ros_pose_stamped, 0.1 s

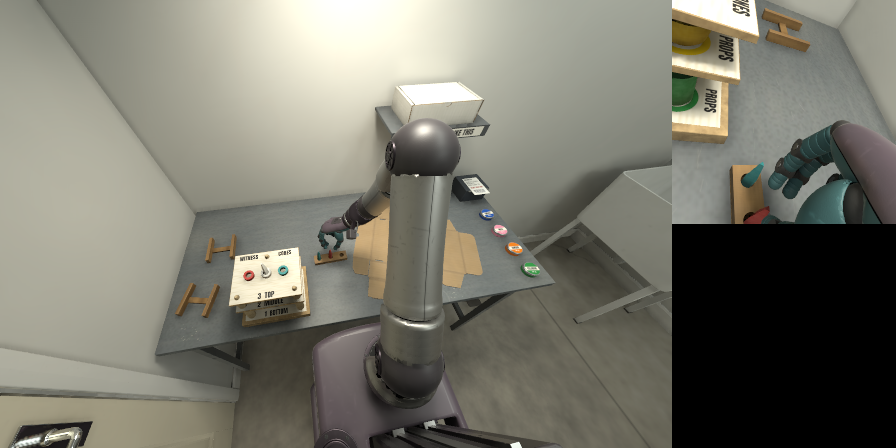R 473 79 96, -14 7 -99, 48 88 0, 20, tips 15 29 124, 23 65 125, 7 65 125, -10 40 66, -22 39 59. Base. Camera 17 140 786, 62 -11 -78, -17 -98 0
pose: {position: {x: 0.4729, y: 0.0790, z: 0.0956}, orientation: {x: -0.247, y: -0.966, z: -0.019, w: 0.076}}
gripper: {position: 0.0204}
thumb: {thumb_x: 0.0146, thumb_y: 0.0292, thumb_z: 0.1245}
index: {index_x: 0.0234, index_y: 0.0646, index_z: 0.1255}
middle: {middle_x: 0.0066, middle_y: 0.0648, middle_z: 0.1249}
ring: {ring_x: -0.0097, ring_y: 0.0399, ring_z: 0.0662}
little: {little_x: -0.0216, little_y: 0.0393, little_z: 0.0590}
base: {forward: 0.0000, left: 0.0000, turn_left: 0.000}

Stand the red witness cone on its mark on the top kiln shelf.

pose: {position: {x: 0.4735, y: 0.0786, z: 0.0780}, orientation: {x: -0.247, y: -0.966, z: -0.018, w: 0.076}}
thumb: {thumb_x: 0.0146, thumb_y: 0.0294, thumb_z: 0.1245}
index: {index_x: 0.0234, index_y: 0.0645, index_z: 0.1255}
middle: {middle_x: 0.0066, middle_y: 0.0647, middle_z: 0.1249}
ring: {ring_x: -0.0097, ring_y: 0.0406, ring_z: 0.0656}
little: {little_x: -0.0214, little_y: 0.0394, little_z: 0.0584}
base: {forward: 0.0000, left: 0.0001, turn_left: 0.000}
